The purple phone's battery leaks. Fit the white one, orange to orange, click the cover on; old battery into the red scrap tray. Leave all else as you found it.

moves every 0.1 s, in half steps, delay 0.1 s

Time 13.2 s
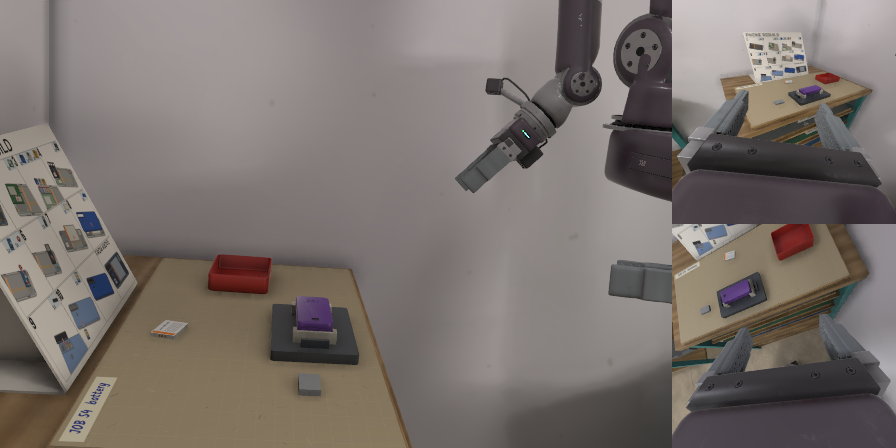C513 R557545540432573496508512599094e597434542 L576548425410507542543515589094e605487370

hold
B503497501
R502500500 B509489503
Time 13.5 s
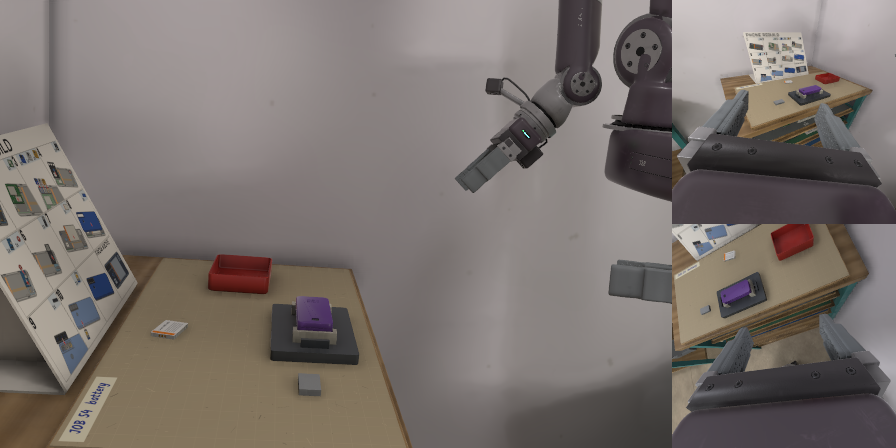C513 R557545540432573497508512599094e597434542 L576548425410507542543515589094e605487370

L498500502 B518478506
B527468509
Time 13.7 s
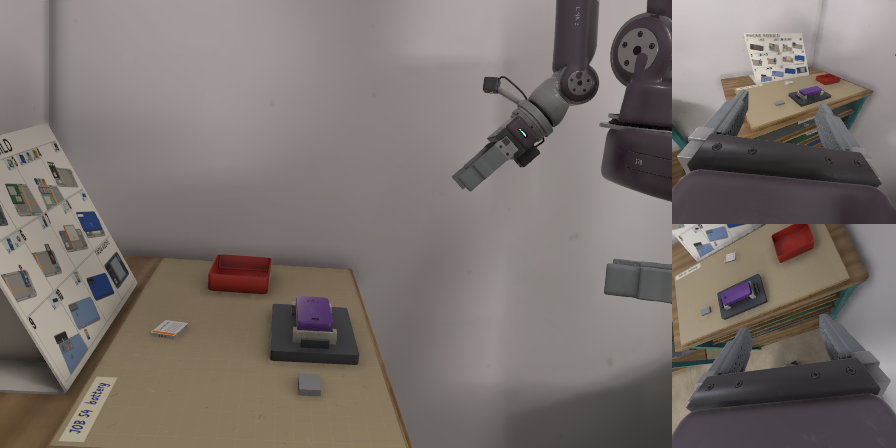C513 R554545541431573496507512599094e595434543 L574548426409507541542515589094e603487371

L489500508 B534460511
B537456512
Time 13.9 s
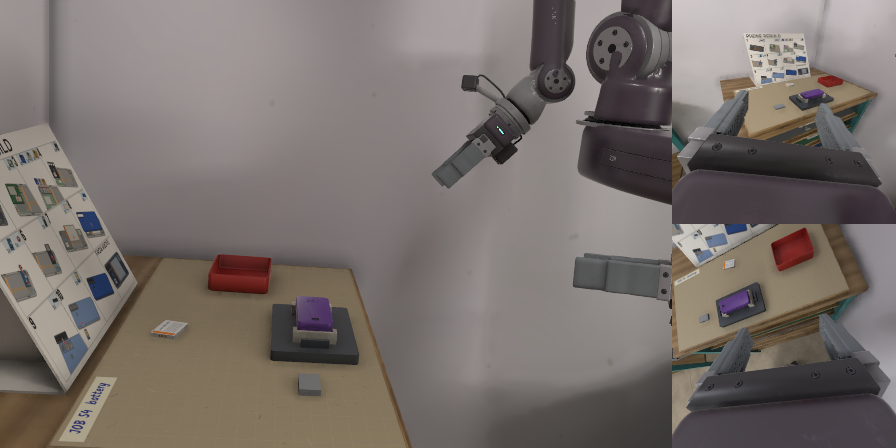C513 R544545545432573495506512599094e587434547 L565548430409507540541516590094e597487375

R496500500 B539454513
B538455513
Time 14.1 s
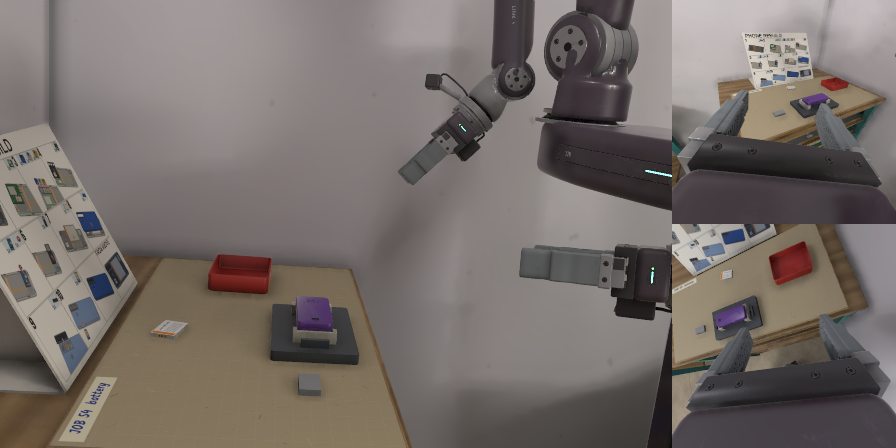C513 R530546551432573494504512599094e574434552 L554548436408507538539516591094e588487381

B534460512
B528467510
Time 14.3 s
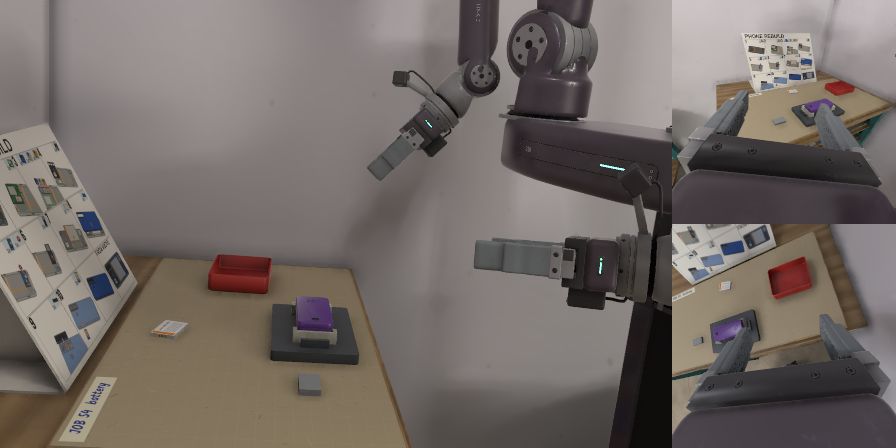C513 R521545554432573493503512599094e562434557 L546548440407507537538516591094e579487386

B521475507
B513485504
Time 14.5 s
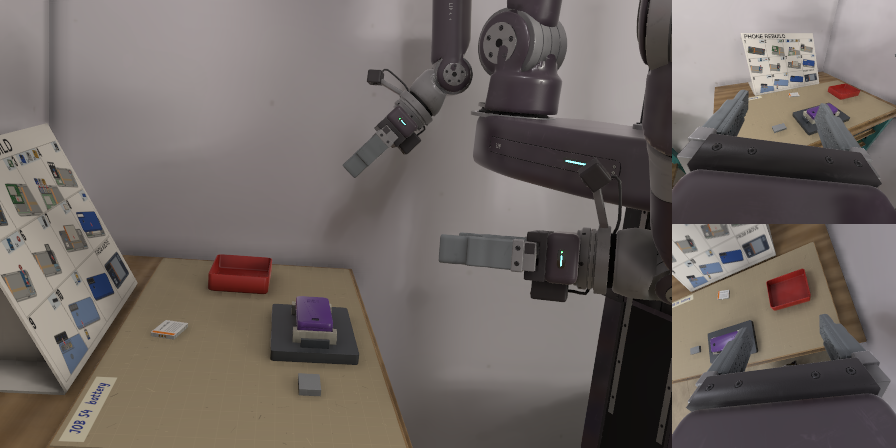C513 R509546558433573491501512599094e552434561 L536548444407508535536516592094e572487390

hold
hold
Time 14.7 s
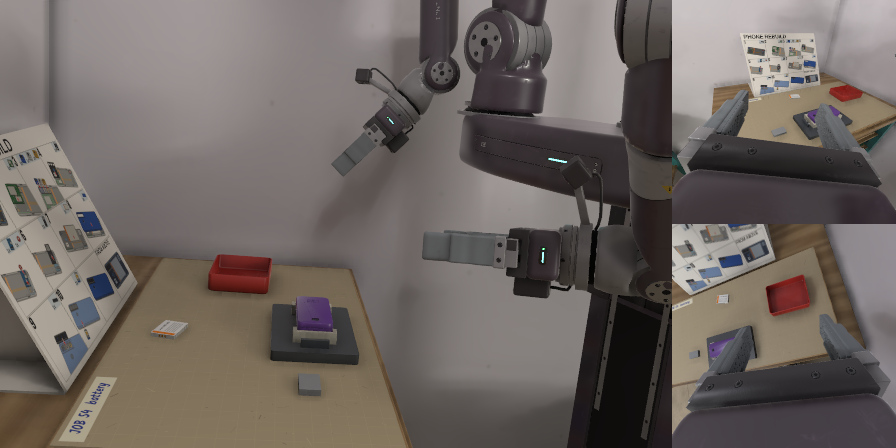C513 R505546559433573491500512599094e547434563 L533548445407508535536516592094e569487392

hold
hold
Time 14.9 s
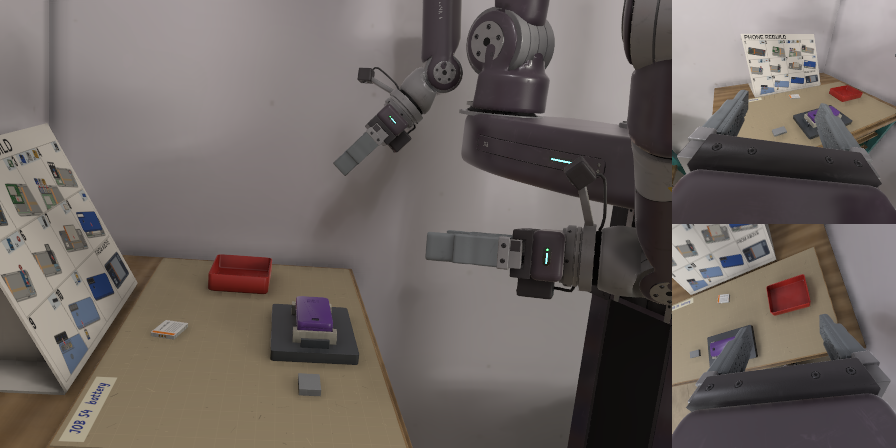C513 R507545558432573491500512599094e547434563 L535548445406507535535515592094e569487392

hold
hold
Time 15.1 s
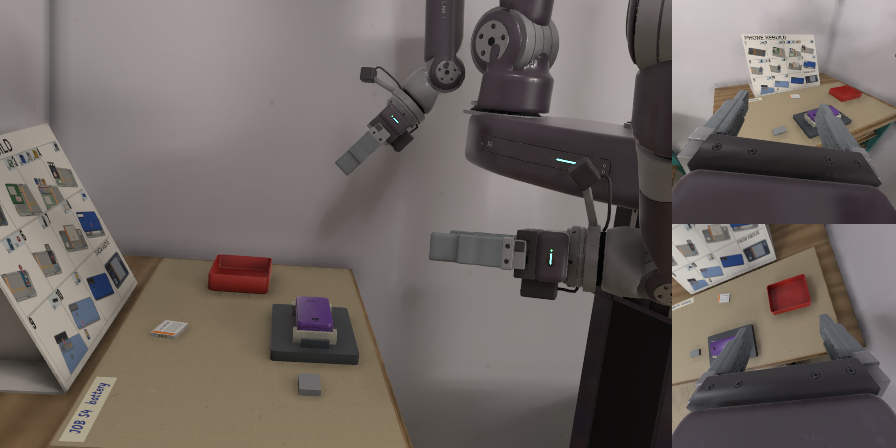C513 R507545558432573491500512599094e547434563 L535548444407507535535515592094e568487392

hold
hold
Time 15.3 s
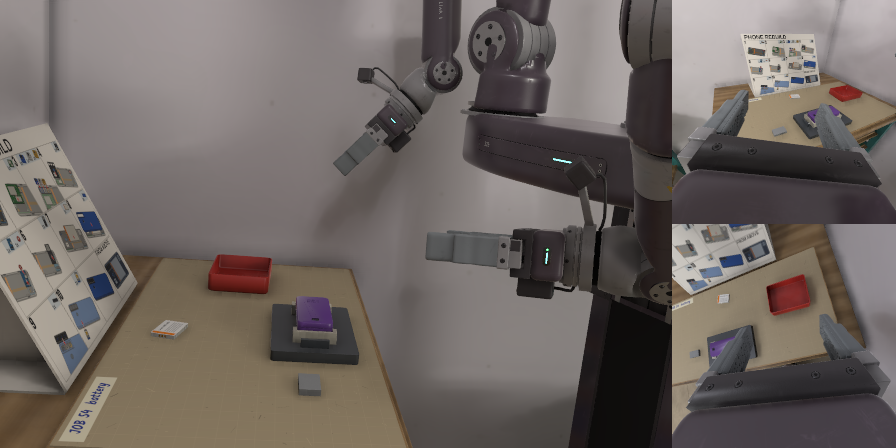C513 R506545558432573491500512599094e547434563 L534548445407507535536516592094e568487392

hold
R500500496500494500495 L500500502496502498496
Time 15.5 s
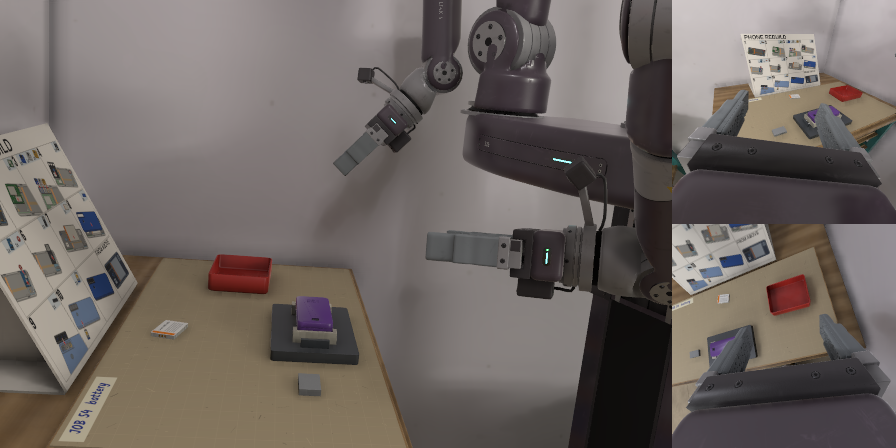C513 R506545558432573491500512599094e547434563 L534548445407507535536515592094e568487392

R497504492500488500485 L496500506490506497489
R495508486502482500500 L495502510485510493500
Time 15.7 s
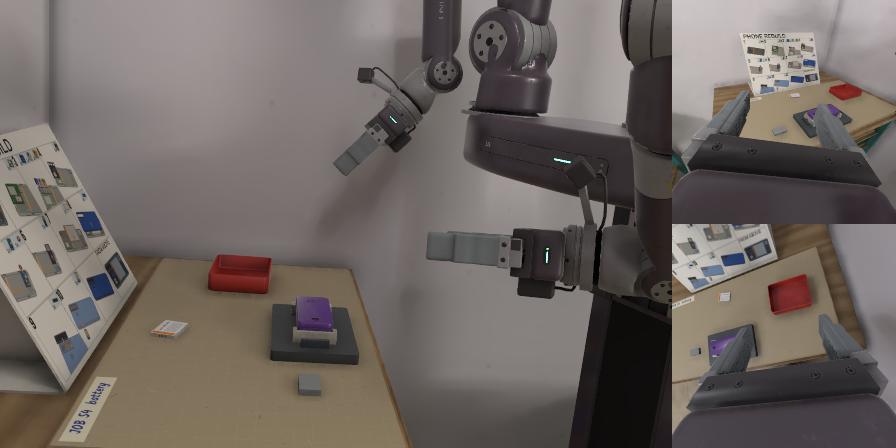C513 R506545558432573490499512599092e547434563 L534548445407508535536516592090e568487392

R495510482502476500489 L495504512481512491490
R494510476502470498500 L493504513475514490500
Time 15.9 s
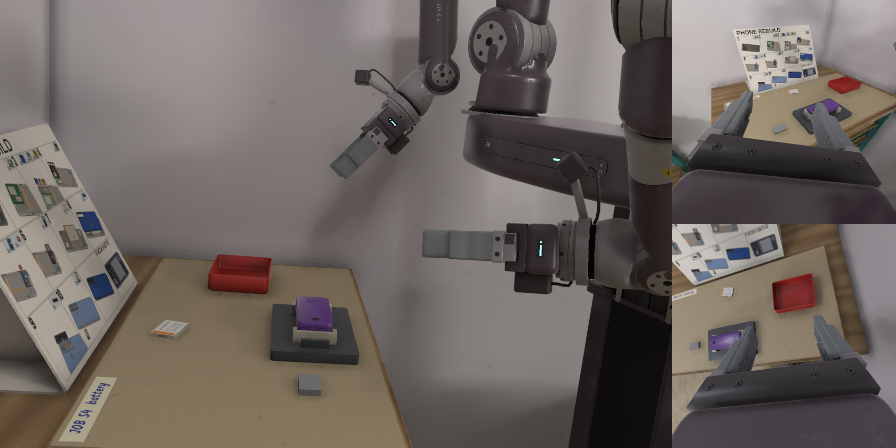C513 R506546556433573486492511599079e545435564 L534549446408512538540520589083e566484393

R494512472504468498493 L491504515471518488493
R494514472504466500500 L491504515471520488500
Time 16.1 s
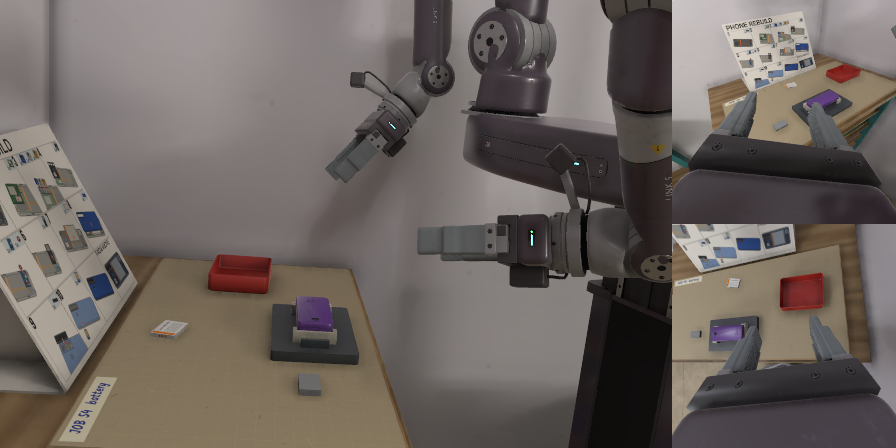C513 R505548554436574479481511598068e544436565 L533549447411519541545527585073e564479395

R494514472502464500500 L491506515471520488497
R494514472502462498500 L491506517471518488500
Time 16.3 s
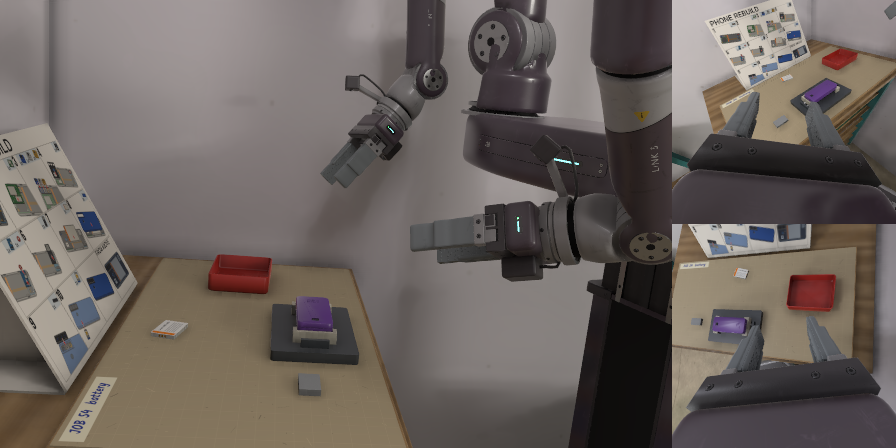C513 R504550550440575471466509593061e541437565 L531550449417530546555535576063e561472399

R494514472504464500500 L491504517469520490500
R494512472504464500500 L493506515469520492500
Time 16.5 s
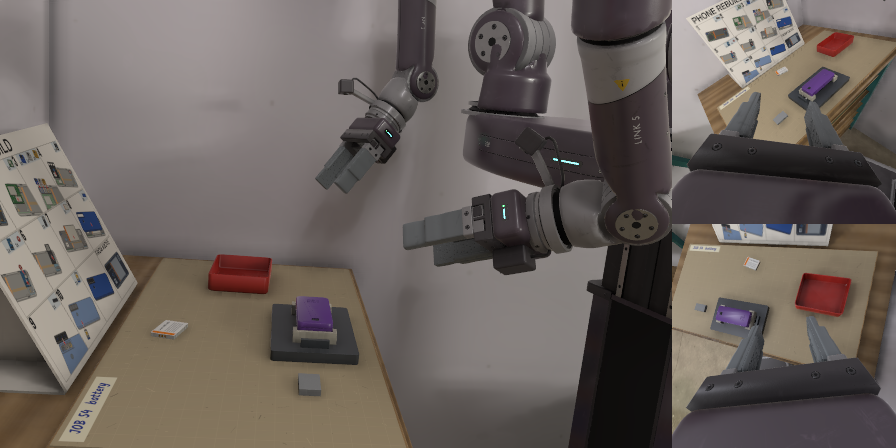C513 R503552547446575463453508588061e538439566 L530551451421539548562541567063e558466403

R496512470502464500500 L493506515471520492500
R496514470502464500500 L493506515471520490500
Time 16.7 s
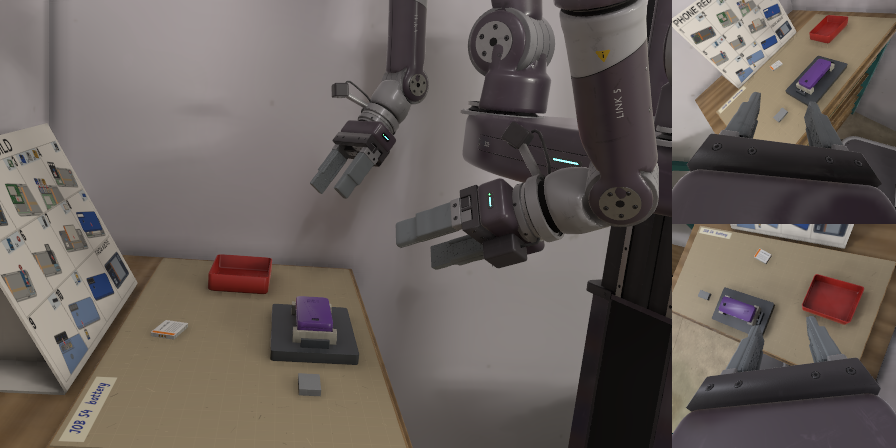C513 R502553544451576457441507580061e535440566 L529552453426547549568546557063e555461408

R494514472504464502500 L493506515471522490500
R496514474504464502500 L493506517471522492500
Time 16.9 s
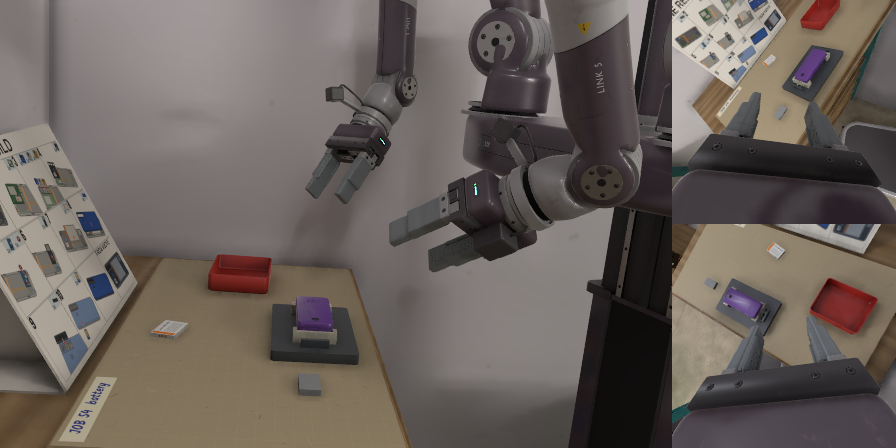C513 R501555540457577452431506572061e531441566 L528553454432555549574549546063e553456414

R496512474504464500500 L493506515469520492500
R496512472502464500500 L493508515469520492500
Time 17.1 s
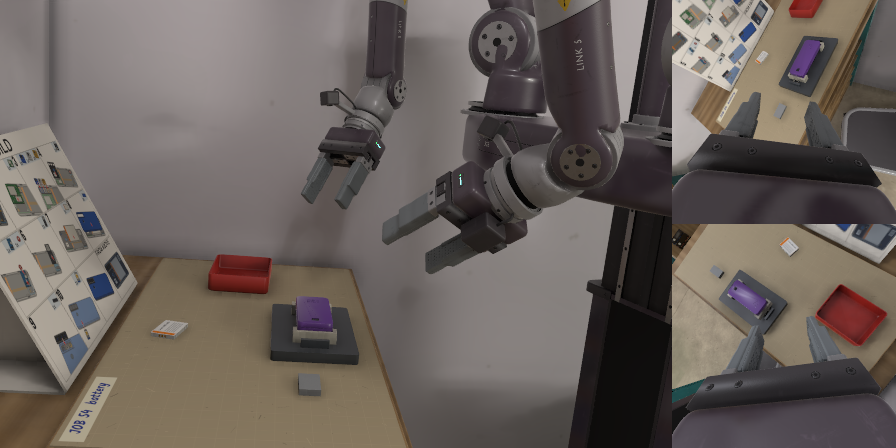C513 R501557538464577448421505561061e528443565 L527554456438562548579551535063e552451420

R496512472502464502500 L491508517472522494500
R498514472502464502500 L491506517472522494500
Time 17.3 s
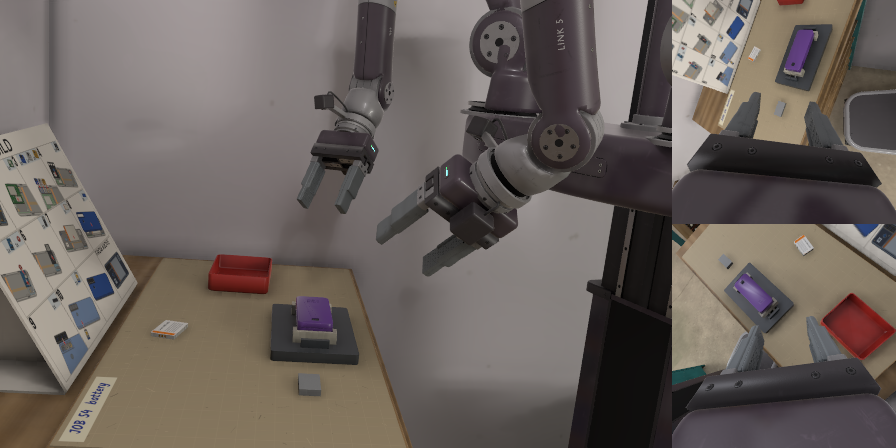C513 R500558535470578445415505553061e524444564 L527555457442568546582552525063e551447426

R498514472502466502500 L493506515469520492500
R498512474502466504500 L493508517469520492500
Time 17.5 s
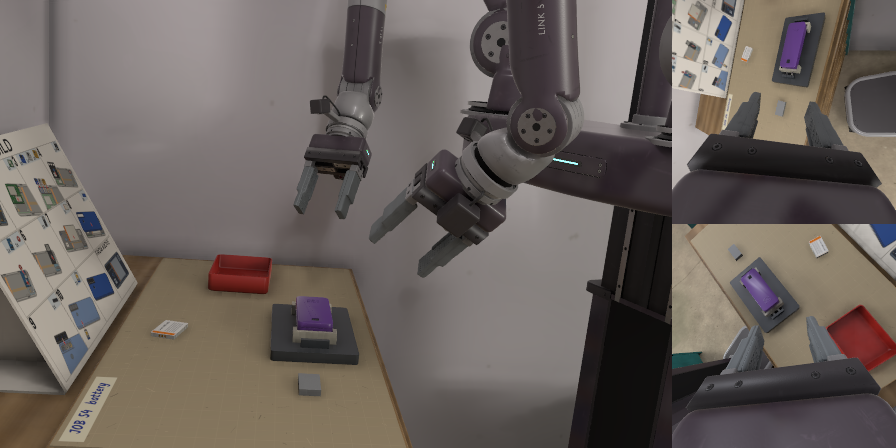C513 R499560531479578441407504538061e521446562 L525556459449576541585552509063e551444432

R498512474502464504500 L491508519470520494500
R496512474504464502500 L491510519469520492500
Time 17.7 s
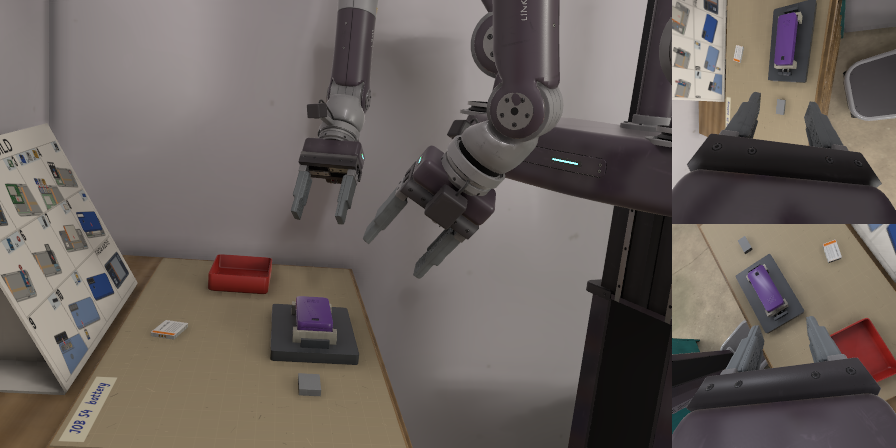C513 R499562528486579440403502525061e518447560 L524557461454581536587550497063e551441439

R498512476502466502500 L489510519469518490500
R499510480502472504500 L487510521469516490500
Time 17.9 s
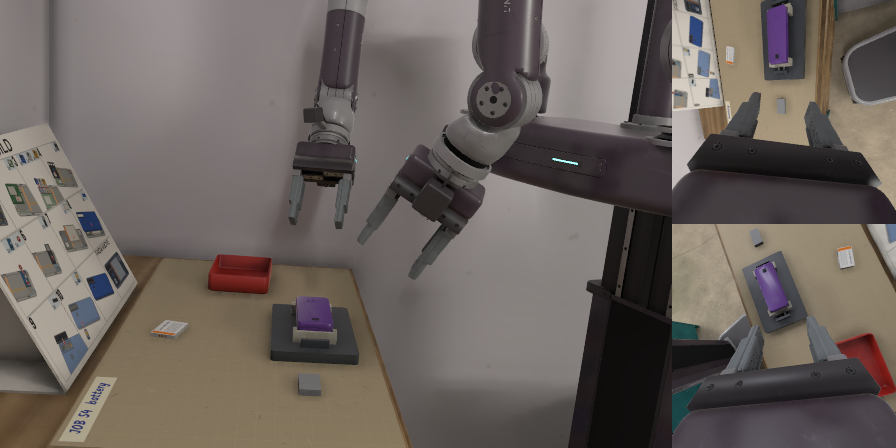C513 R498563526494580440401501511061e514449557 L523558464460587529587546484063e551439445

R499508482502478502500 L486510523469516490500
R499504488500484502500 L484512525469514486500
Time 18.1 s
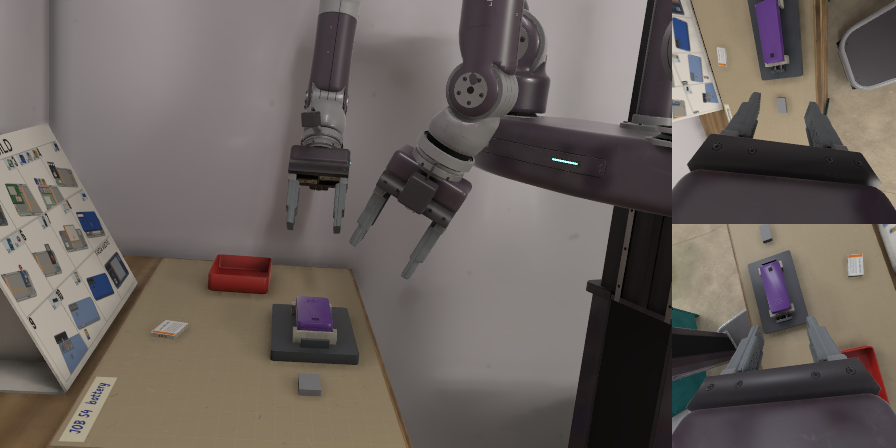C513 R498565524499580440400500501061e512450555 L521560466465591521588540474063e552438451

R501502492500488502500 L480514527471510482500
R502500496 L476516536476504476500
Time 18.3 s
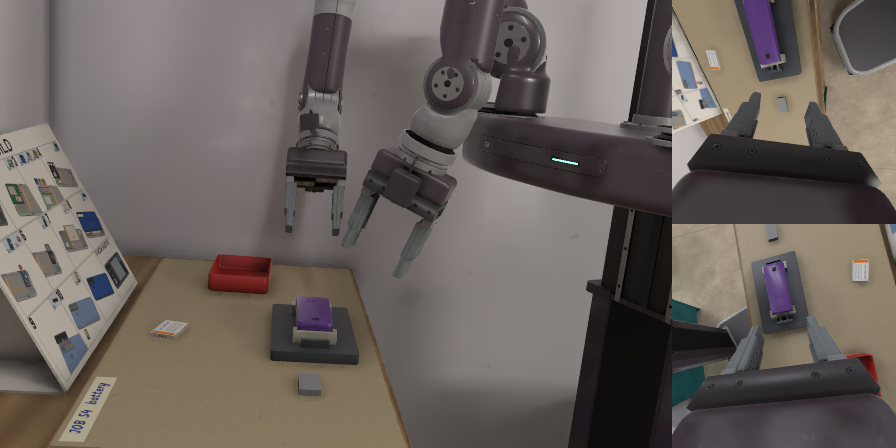C513 R498565523502580440400500497061e510451554 L519561468469594514588534467063e552438458

L475516540484498471500
L472512536494488470500
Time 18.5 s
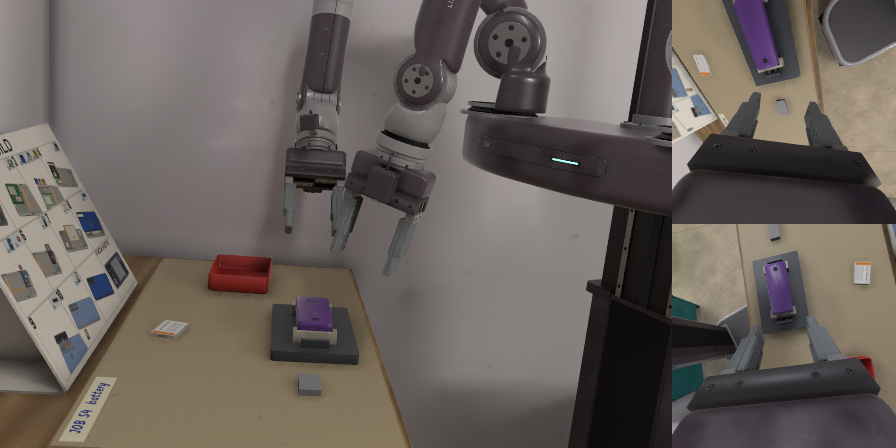C513 R498565522503580440400500494061e510451553 L516563472478597506590522462063e551441463

L474512534504482470500
L478510532514480473500
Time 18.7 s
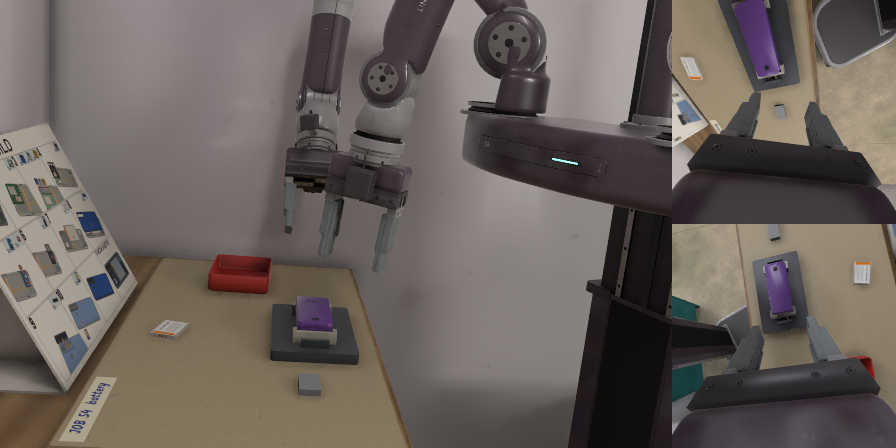C513 R497565522503580440400500494061e510451553 L512565477492600502594508467063e548444467

L480508527521480479500
L482506525525480484500
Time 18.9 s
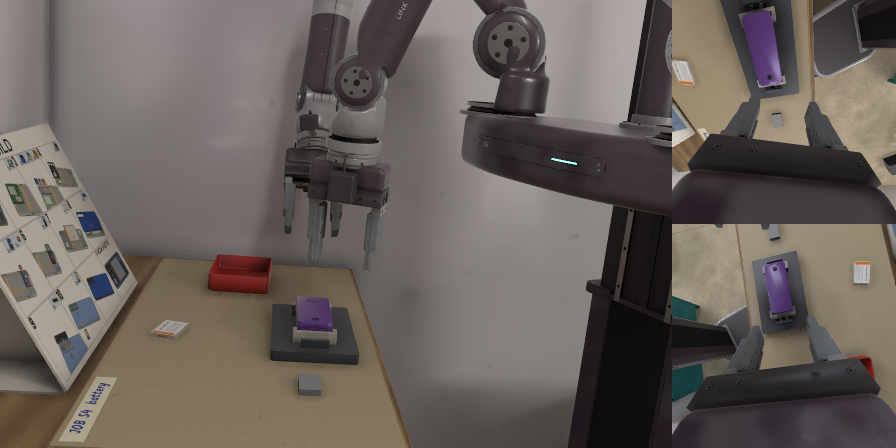C513 R497566522503580440400500494061e510451553 L509566481502600507597500475063e544448467

L481504521529480488500
L481504519532480492500
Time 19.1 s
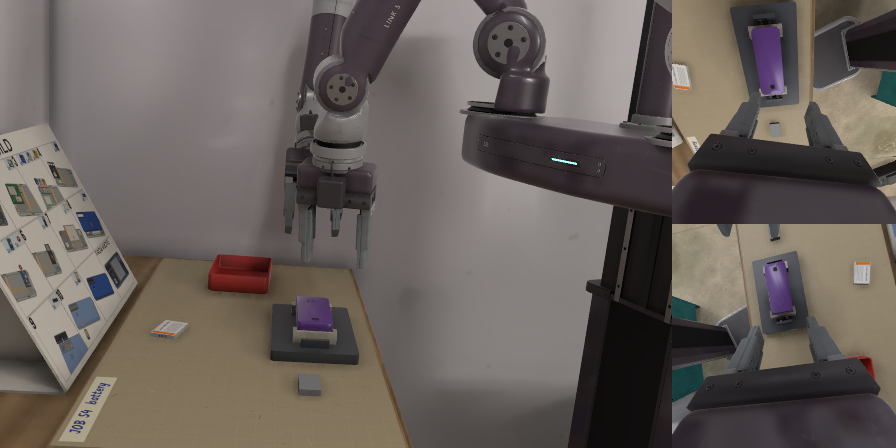C513 R497565522503580440400500494061e510451553 L507567484507598517598497482063e541451465

L483506517532480494500
L485504515532482498500
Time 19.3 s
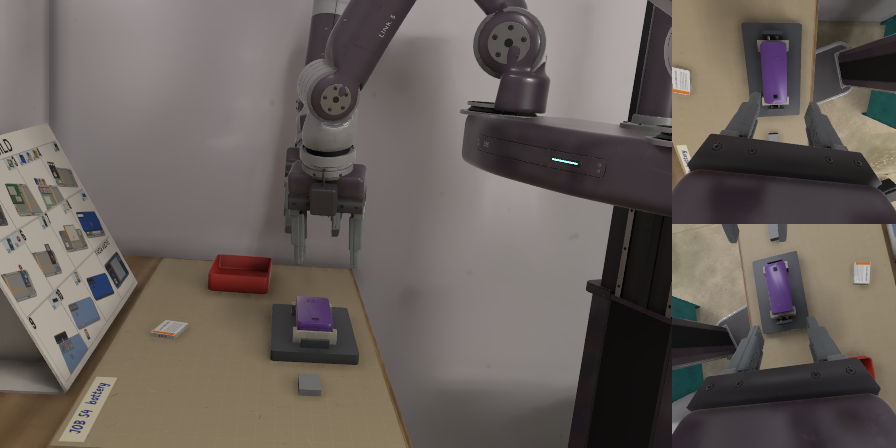C513 R498565522503580440400500494061e510451553 L505567486508596526599495487063e539454463

L487504513534484502500
L489504511534484504500
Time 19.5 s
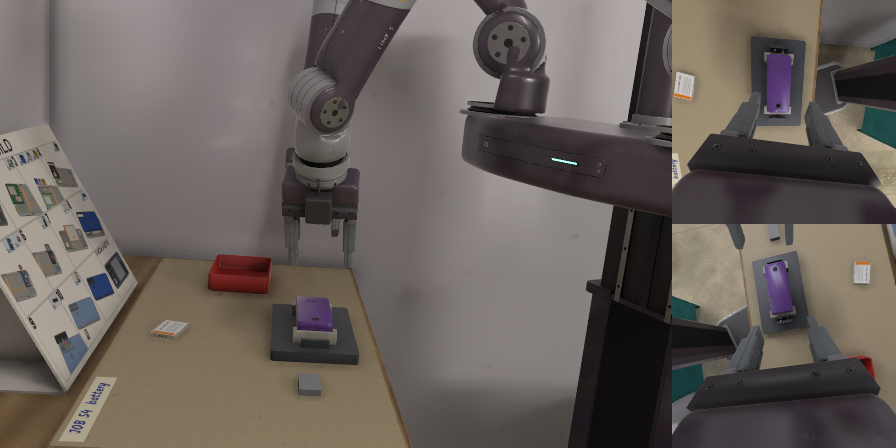C513 R497565522503580440400500494061e510451553 L503568489507591541600495495063e537457460

L489504509532486506500
L490506507526488506500
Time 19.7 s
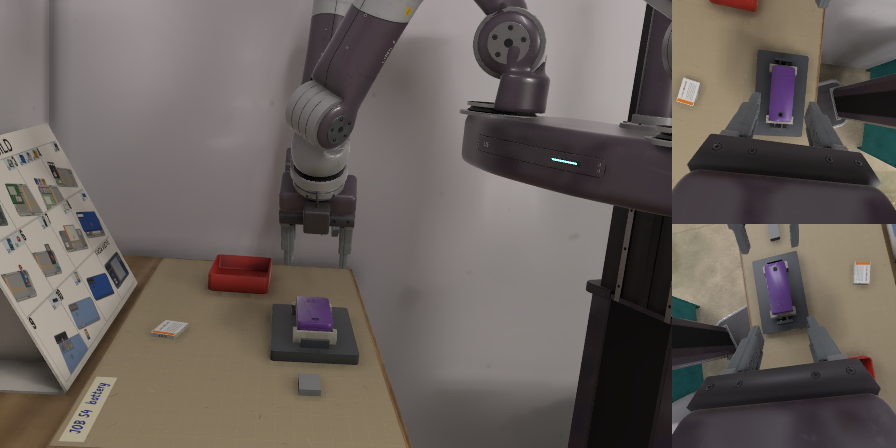C513 R497565522503580440400500494061e510451553 L502568490504586550600496499063e536459457

L494508504522490506500
L498516502514494505500
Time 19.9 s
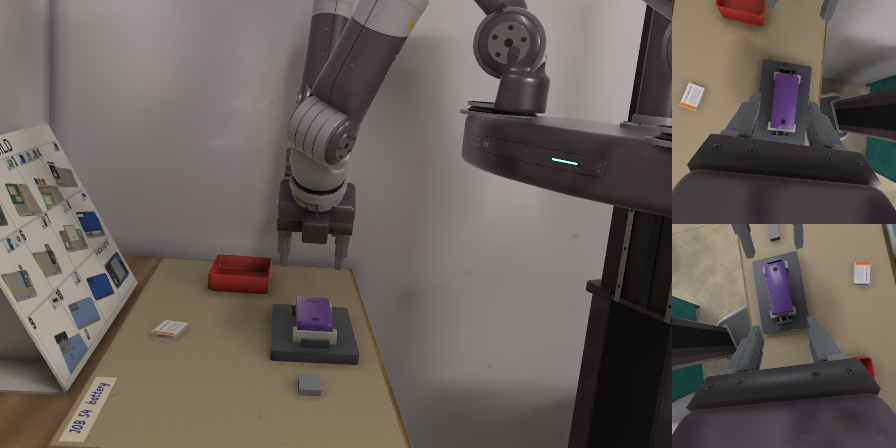C513 R498565522503580440400500494061e510451553 L500569491499580561600499504063e536463454

L502522500
L504514498502498500500
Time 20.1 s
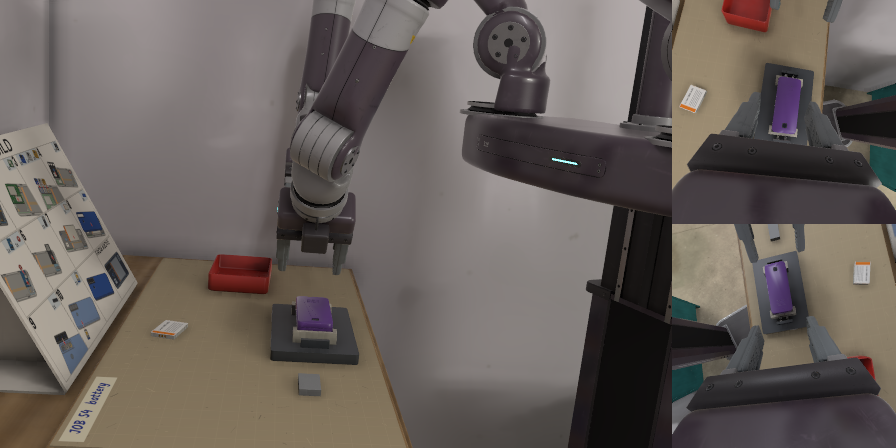C513 R498565522503580440400500494061e510451553 L499571492497577564600500505063e535465453

L504504498
hold
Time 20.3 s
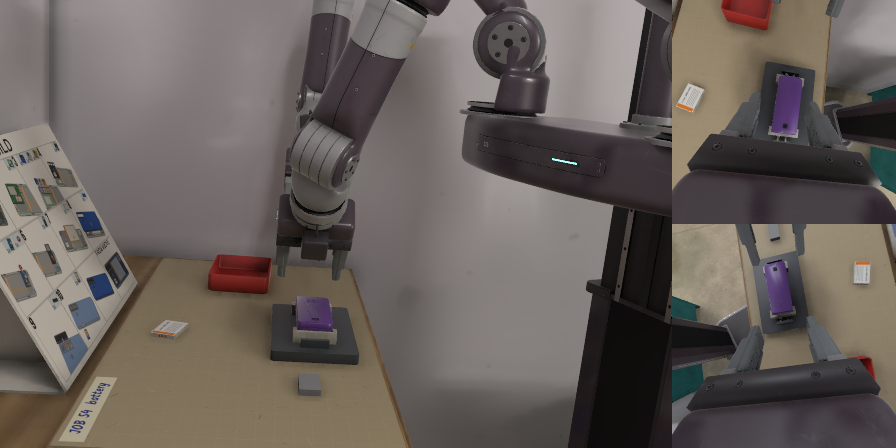C513 R497565522503580440400500494061e510451553 L499573492496576564600500506063e535467452

hold
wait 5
R504496498 L506496498
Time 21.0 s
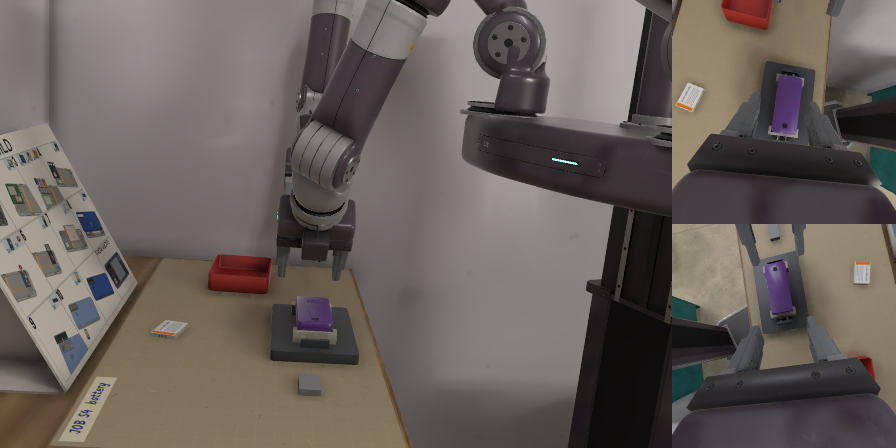C513 R497565522503580440400500494061e510451553 L499573491496576564600500506063e535467452

hold
hold
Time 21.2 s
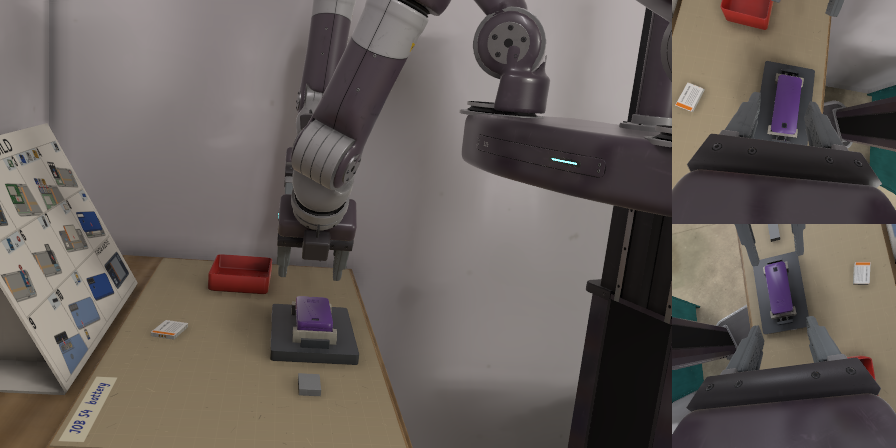C513 R498565522503580440400500494061e510451553 L500573491496576564600500506063e535467452

R504498498 L502498500
hold
L502500502
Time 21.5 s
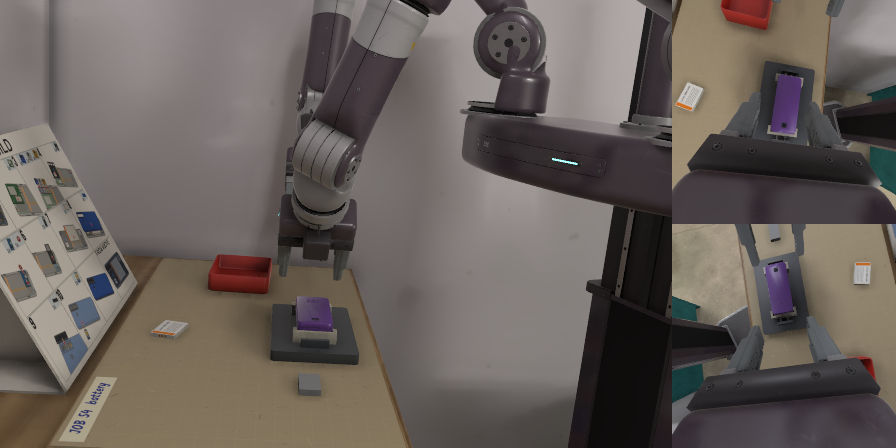C513 R498565522503580440400500494061e510451553 L500573491496576564600500506063e535467452

L507510508
L509524513
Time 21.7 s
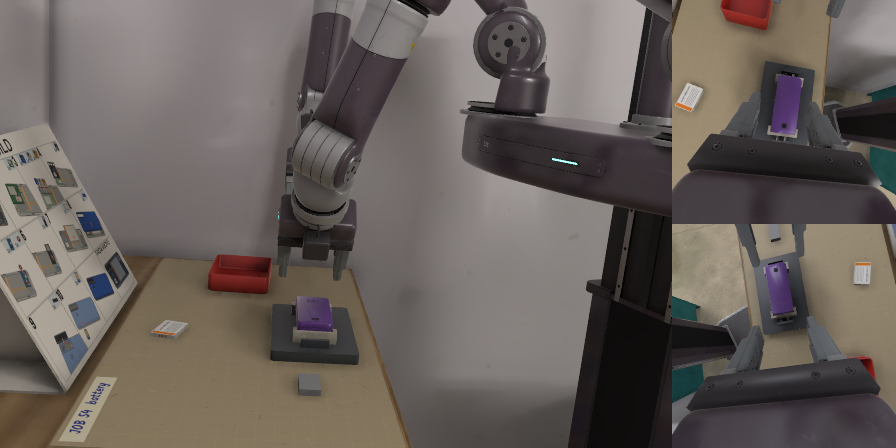C513 R498565522503580440400500494061e510451553 L500573492496576564600500506063e535467452

L509536521
R502498500 L510542527
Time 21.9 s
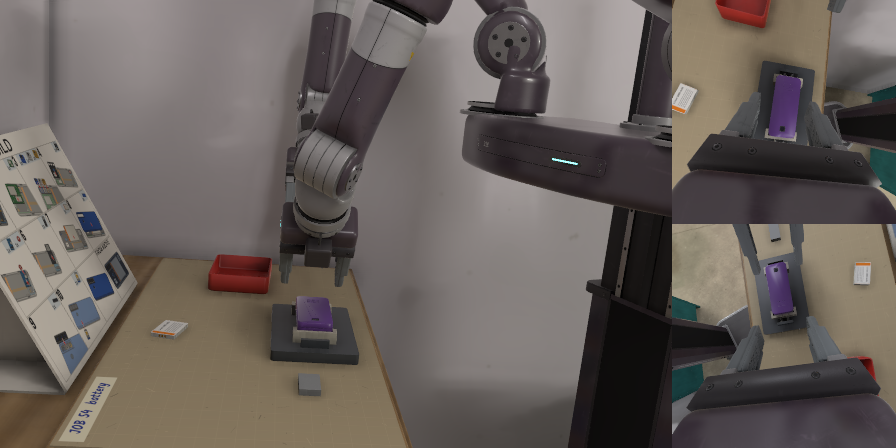C513 R498565522503580440400500494061e510451553 L501577494496576564600500506063e535469453

L510540523500498500500
L509534515
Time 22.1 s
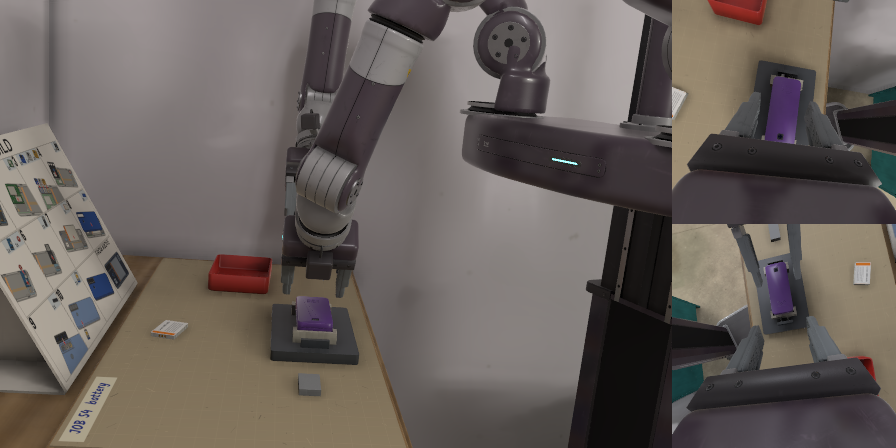C513 R498565522503580440400500494061e510451553 L501581497496577564600500506063e534473456

L507526508500498502500
L504518500
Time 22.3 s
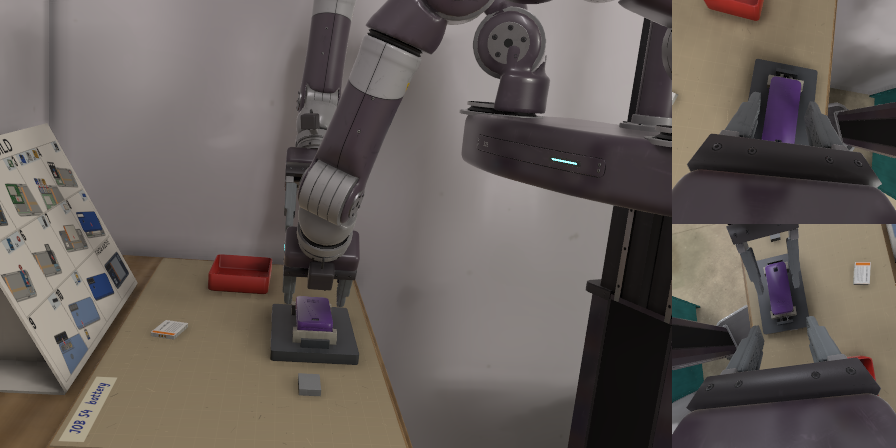C513 R498565522503580440400500494061e510451553 L502585498496577564600499507063e534477457

L502508498
hold
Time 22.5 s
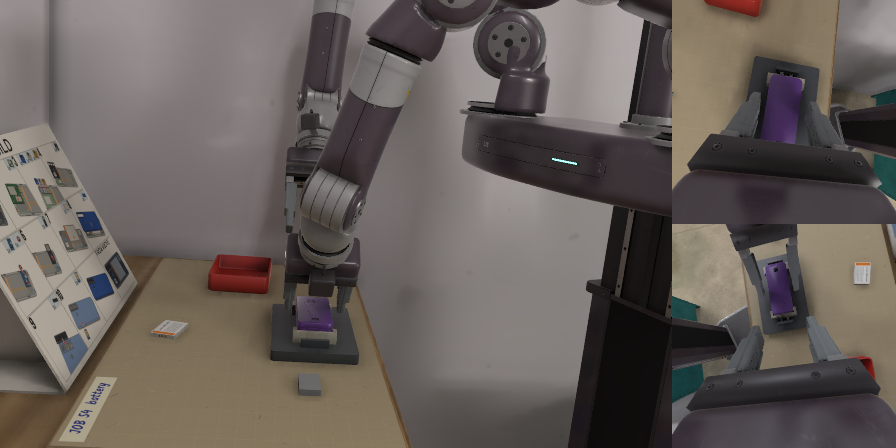C513 R498565522503580440400500494061e510451553 L502587498495576564600500507063e533479457

hold
L502498500500500500460
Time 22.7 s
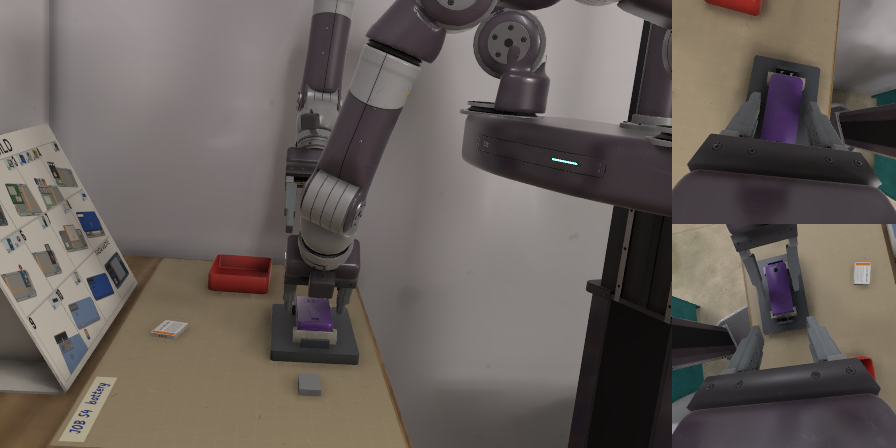C513 R498565522503580440400500494061e510451553 L502587498495576564600500507063e533479457

L502498500500500500460
L504498500500500500460
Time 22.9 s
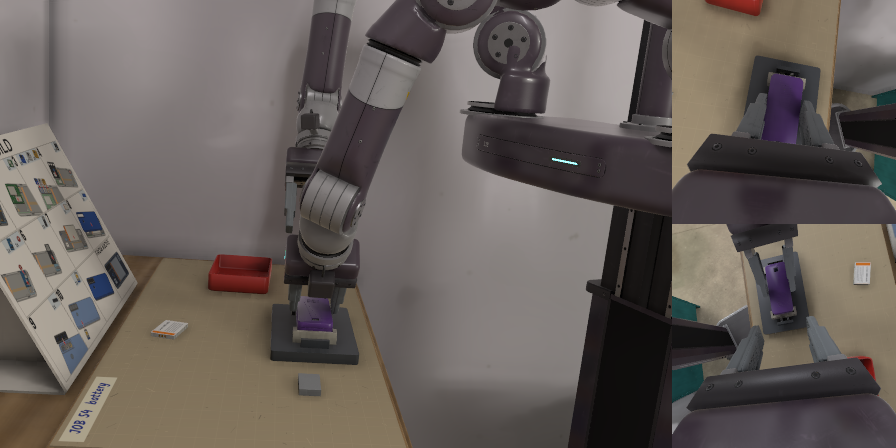C513 R498565522503580440400500494061e510451553 L502587498495577564600500507047e533479458

L504498500500500500490
L504498500500500500490
L504498500500500500490
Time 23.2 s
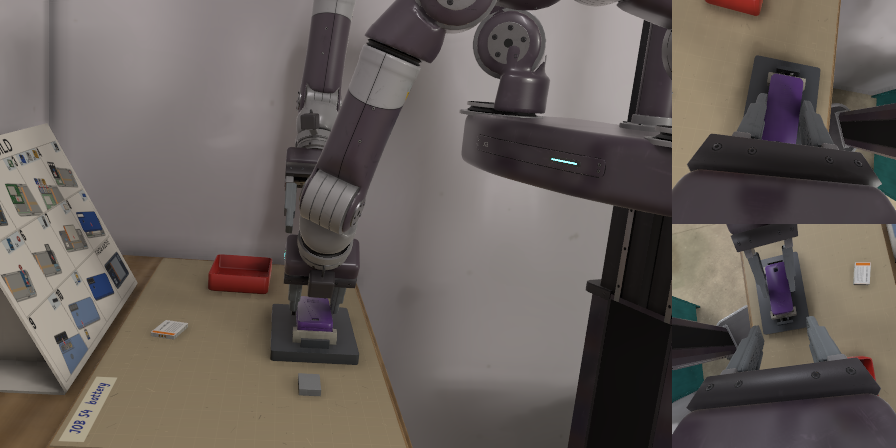C513 R498565522503580440400500494061e510451553 L502587498495577564600500507047e533479458

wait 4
L504494500
L504490500
L504486500
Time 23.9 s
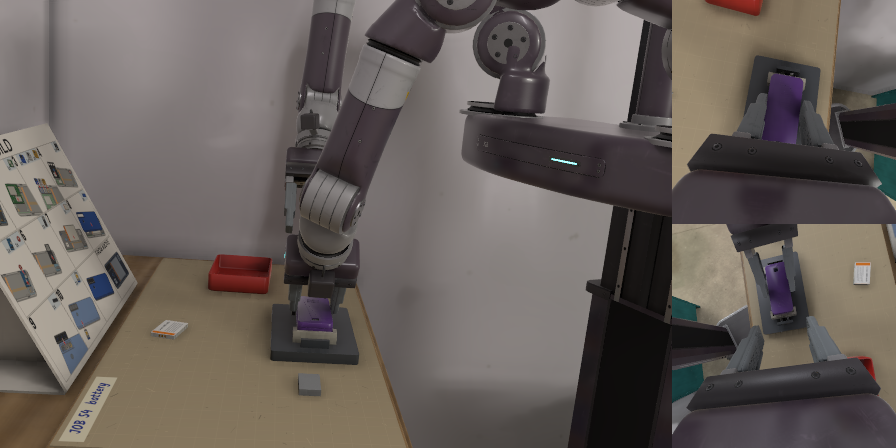C513 R498565522503580440400500494061e510451553 L502587498495577564600500507047e533479458

L504482498
L502488498
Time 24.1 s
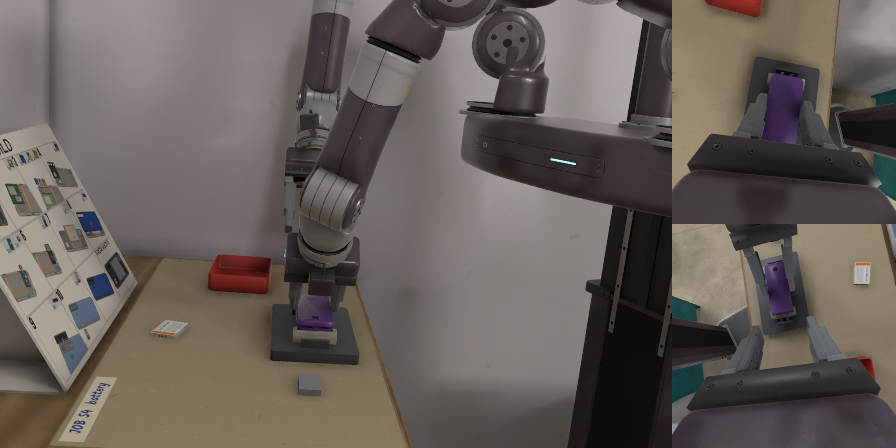C513 R498565522503580440400500494061e510451553 L502586498496577564600500507047e534478458

L500490500
hold
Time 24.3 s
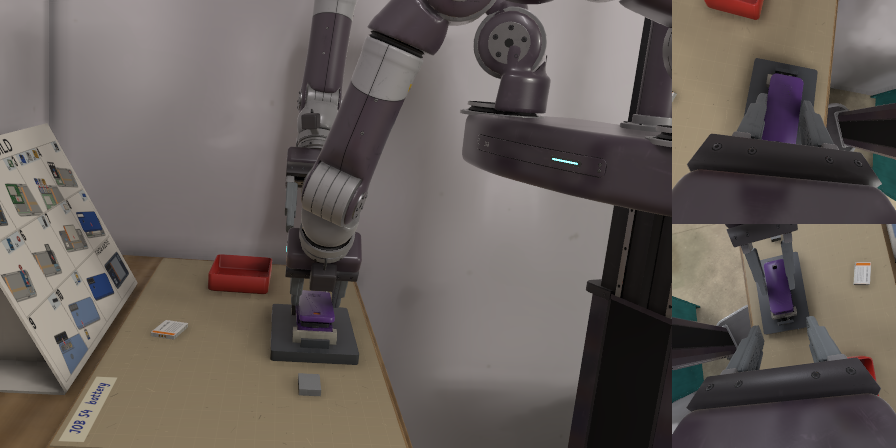C513 R498565522503580440400500494061e510451553 L502585498495577564600500507047e534477457

hold
hold
